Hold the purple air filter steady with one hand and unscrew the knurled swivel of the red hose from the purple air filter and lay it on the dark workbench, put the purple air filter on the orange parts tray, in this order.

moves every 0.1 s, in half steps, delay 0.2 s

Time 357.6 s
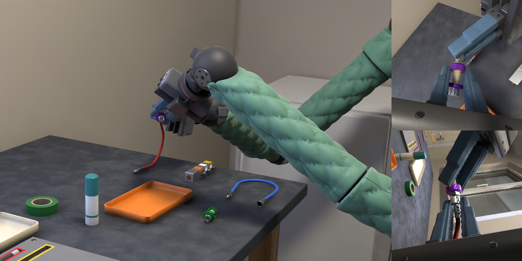C516 R479588597441487420519402503012e571645740 L481589591449561561581557511020e612618520

hold
R499498503500498487500e493494495
R499500503502498465500e489492483
R500502500506498438500e465470489
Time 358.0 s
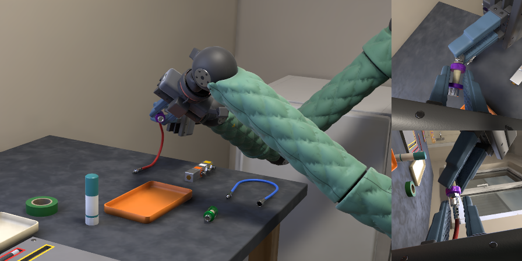C516 R479588597441487420517402503020e572645739 L481589591448561560581557512020e612618520

R502504499512498415500
R504506503516498397500
R506506503518498387500
R508504503518498384500
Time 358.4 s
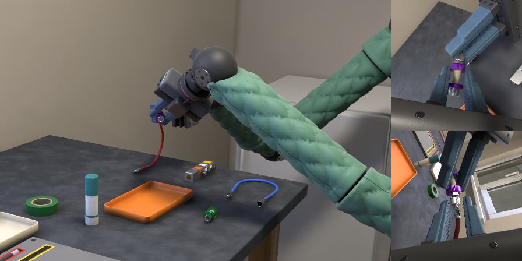C516 R478589597444522420468405497020e562636736 L481589591448561560581557512020e612618520

R511500503518498382500
R511500503518496384500e450432418
R511498503518496384500e461440408
R513496502518498380500e467444402
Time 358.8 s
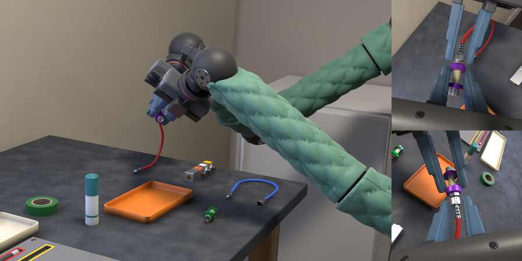C516 R480591597484564425408462487020e549621723 L481589591448561560581557512020e612618520

R513496504518498382500e477452404
R511492503518498382500e486458404
R511490503518498382500e492464407
R510490502518498382500e502476413
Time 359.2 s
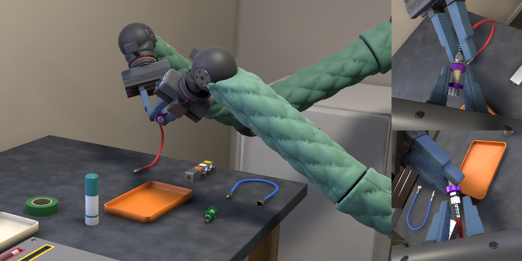C516 R482590597544561434413547486020e545611705 L481589591448561560581557512020e612618520

R508490503517498385500e511490422
R505490502516498392500e515502442
R505492502513498412500e506504481
R504492503509498439480e497496506
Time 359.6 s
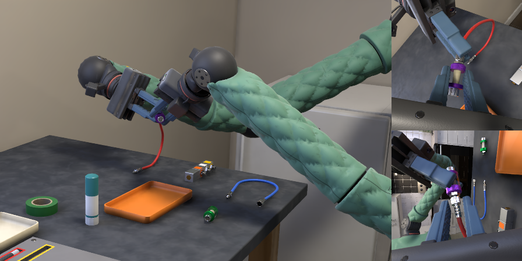C516 R483589597579513440480598495020e548612691 L481589591448561560581557512020e612618520

R500492504504500469500e492488506
hold
hold
R501498502499502507500
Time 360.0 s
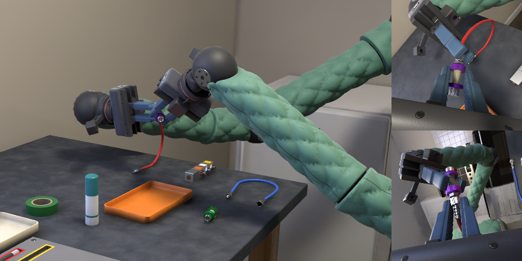C516 R483588597580486441518598501012e548614694 L481589591448561560581557512020e612618520

R502500504495502530500e472456512
R502502504492502558500e468446517
R502502504486502591500
R501504502483502610500
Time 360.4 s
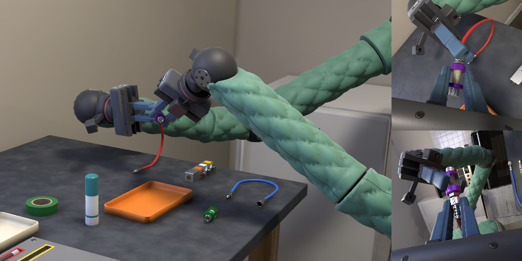C516 R483588597581497441503600499012e545609697 L481589591448561561581557512020e612618520

R499504503482502618500
R495504503483500619500e490492562
R493502504483500622500
R492500502482500618500
